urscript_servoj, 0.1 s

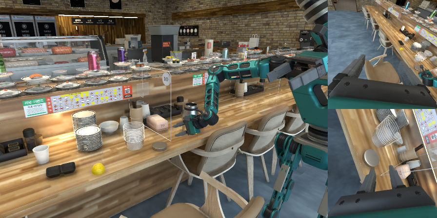R joints 70 67 -109 101 17 -86 -120, 439 -518 833, 34 -79 -51, -16 -58 80, 38. L joints 141 31 -118 122 61 -43 -94, 484 13 1192, 78 -42 -47, -47 -88 0, 94. Torso joints 196. Camera 1142 335 1325, -56 -77 -32, -81 59 -1
servoj([1.2131, 1.1675, -1.8949, 1.7684, 0.2949, -1.5007, -2.0906]) # right
rq_move(151) # right
servoj([2.4593, 0.5431, -2.0587, 2.1272, 1.0666, -0.7505, -1.6378]) # left
rq_move(0) # left
set_torso([0.196])

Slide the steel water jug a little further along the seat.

servoj([1.2149, 1.2202, -1.8515, 1.8422, 0.3330, -1.5590, -1.9806]) # right
